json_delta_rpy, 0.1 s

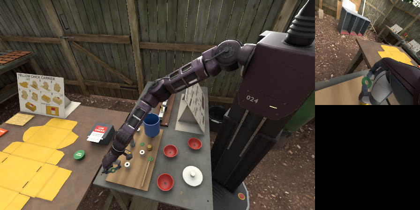R 550 -386 71, 4 11 -99, 93 -37 0, 11, tips 14 22 91, 15 54 92, 5 38 53, -8 36 47, -18 35 43. Base. Camera 622 4 758, -54 -54 -65, -69 73 -3

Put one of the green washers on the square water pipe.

{"arm": {"position": {"x": 0.0, "y": 0.1, "z": 5.5}, "grip": 0.00}}
